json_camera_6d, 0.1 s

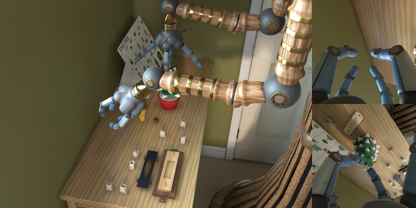R 56 -178 1568, 0 80 60, -19 59 -78, 37, tips 0 -28 178, 144 0 159, 0 28 179, -144 0 160. L -172 47 1368, -59 48 64, 80 26 54, 55, tips 0 38 179, 38 0 179, 0 -37 179, -37 0 179. Base. Camera 1034, 0 -80 -60
{"right": {"position": [0.056, -0.178, 1.568], "rotation": [0.982, 0.114, -0.151, -0.189, 0.593, -0.782], "gripper": 0.037, "thumb": [0.000, -0.028, 0.178], "index": [0.144, 0.000, 0.159], "middle": [0.000, 0.028, 0.179], "ring": [-0.144, 0.000, 0.160]}, "left": {"position": [-0.172, 0.047, 1.368], "rotation": [-0.094, -0.837, 0.539, 0.799, 0.260, 0.543], "gripper": 0.055, "thumb": [0.000, 0.038, 0.179], "index": [0.038, 0.000, 0.179], "middle": [0.000, -0.037, 0.179], "ring": [-0.037, 0.000, 0.179]}, "base": [0.000, 0.000, 0.000]}

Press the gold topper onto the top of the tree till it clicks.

{"right": {"position": [0.056, -0.178, 1.568], "rotation": [0.982, 0.114, -0.151, -0.189, 0.593, -0.782], "gripper": 0.037, "thumb": [0.000, -0.028, 0.178], "index": [0.145, 0.000, 0.159], "middle": [0.000, 0.027, 0.179], "ring": [-0.146, 0.000, 0.157]}, "left": {"position": [-0.172, 0.047, 1.368], "rotation": [-0.094, -0.837, 0.539, 0.799, 0.260, 0.543], "gripper": 0.056, "thumb": [0.000, 0.038, 0.179], "index": [0.037, 0.000, 0.179], "middle": [0.000, -0.037, 0.179], "ring": [-0.038, 0.000, 0.179]}, "base": [0.000, 0.000, 0.000]}
